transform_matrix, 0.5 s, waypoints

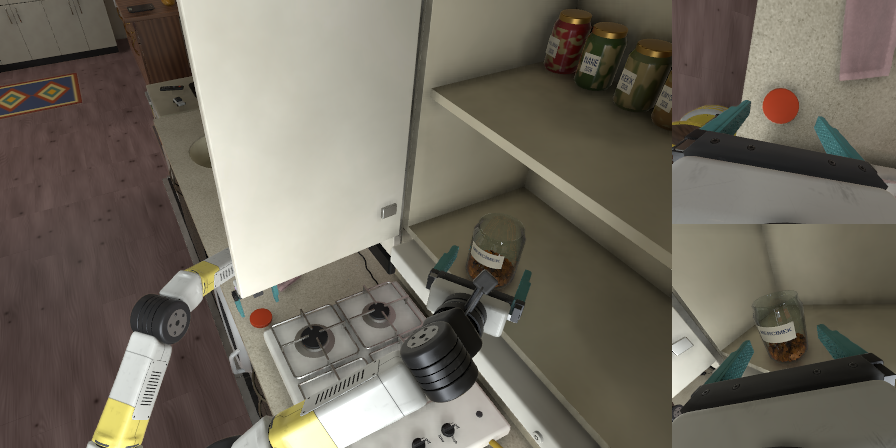R 475 -518 1633, 95 -19 -23, -20 -98 0, 110. L 774 123 963, 9 0 -100, 72 -69 7, 110. Camera -143 -463 2219, 72 24 -65, 31 -95 -1
right matrix: 0.230 -0.195 0.953 0.475 -0.046 -0.981 -0.190 -0.518 0.972 0.000 -0.234 1.633; gripper: 0.110
left matrix: 0.691 0.717 0.093 0.774 0.720 -0.693 -0.004 0.123 0.062 0.069 -0.996 0.963; gripper: 0.110

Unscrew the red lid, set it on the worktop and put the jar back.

right matrix: 0.233 -0.194 0.953 0.393 -0.048 -0.981 -0.188 -0.501 0.971 -0.002 -0.238 1.643
left matrix: 0.671 0.696 0.255 0.776 0.722 -0.691 -0.015 0.123 0.166 0.195 -0.967 1.017
